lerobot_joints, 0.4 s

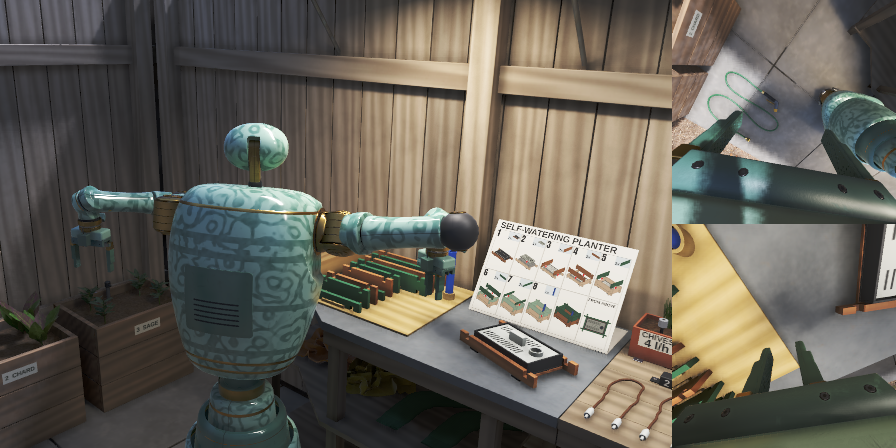R joints 67 112 -66 130 121 -92 90, 296 -470 107, -2 0 -100, -67 -74 1, 32. L joints 91 19 89 122 54 123 -3, 174 574 100, 0 0 -100, 0 -100 0, 110. Torso joints 244. Base. Camera -1385 -631 813, 92 25 -29, 27 -96 3
{"right_j1.pos": 67.5, "right_j2.pos": 111.6, "right_j3.pos": -65.6, "right_j4.pos": 130.3, "right_j5.pos": 121.5, "right_j6.pos": -91.8, "right_j7.pos": 90.3, "right_grip.pos": 29, "left_j1.pos": 90.7, "left_j2.pos": 18.9, "left_j3.pos": 89.5, "left_j4.pos": 122.0, "left_j5.pos": 54.2, "left_j6.pos": 123.1, "left_j7.pos": -3.0, "left_grip.pos": 100, "t1.pos": 244.0, "forward.pos": 0.0, "left.pos": 0.0, "turn_left.pos": 0.0}

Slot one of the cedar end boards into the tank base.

{"right_j1.pos": 66.0, "right_j2.pos": 103.5, "right_j3.pos": -60.4, "right_j4.pos": 134.2, "right_j5.pos": 121.4, "right_j6.pos": -97.5, "right_j7.pos": 86.3, "right_grip.pos": 29, "left_j1.pos": 90.7, "left_j2.pos": 18.9, "left_j3.pos": 89.5, "left_j4.pos": 122.0, "left_j5.pos": 54.2, "left_j6.pos": 123.1, "left_j7.pos": -3.0, "left_grip.pos": 100, "t1.pos": 244.0, "forward.pos": 0.0, "left.pos": 0.0, "turn_left.pos": 0.0}
